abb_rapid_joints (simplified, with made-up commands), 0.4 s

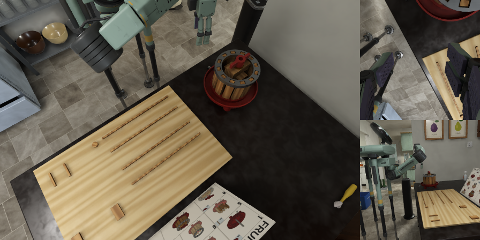R joints 27 115 -56 117 -51 105 29, 468 223 1047, 0 0 -100, 97 -26 0, 70. Torso joints 589. Base. Camera 938 -102 1551, -36 19 -91, 46 89 0
MoveAbsJ [26.6,115.4,-56.0,117.0,-50.7,104.9,28.8], v10, fine, tool0;
g_MoveTo 70.3;
Set_torso [589.1];
Set_base [0.0,0.0,0.0];

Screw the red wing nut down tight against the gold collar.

Stop;
